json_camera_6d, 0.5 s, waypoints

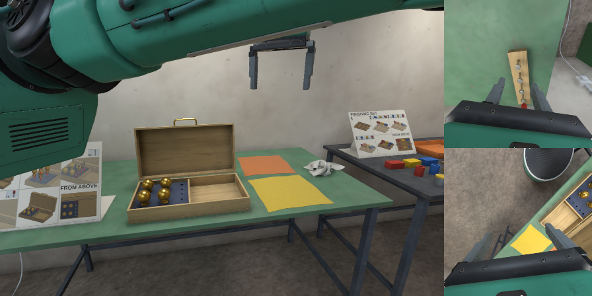R 130 -146 507, 2 95 30, -87 -13 48, 110. L -825 29 1066, 2 87 49, -100 0 4, 53. Base. Camera 494, -2 -95 -30
{"right": {"position": [0.130, -0.146, 0.507], "rotation": [-0.497, 0.270, -0.825, -0.868, -0.135, 0.479], "gripper": 0.110}, "left": {"position": [-0.825, 0.029, 1.066], "rotation": [-0.038, 0.493, -0.869, -0.999, 0.002, 0.044], "gripper": 0.053}, "base": [0.000, 0.000, 0.000]}

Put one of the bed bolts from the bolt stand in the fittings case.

{"right": {"position": [0.129, -0.146, 0.507], "rotation": [-0.497, 0.270, -0.825, -0.868, -0.135, 0.478], "gripper": 0.110}, "left": {"position": [-0.823, 0.077, 1.075], "rotation": [-0.227, 0.490, -0.842, -0.972, -0.061, 0.226], "gripper": 0.043}, "base": [0.000, 0.000, 0.000]}
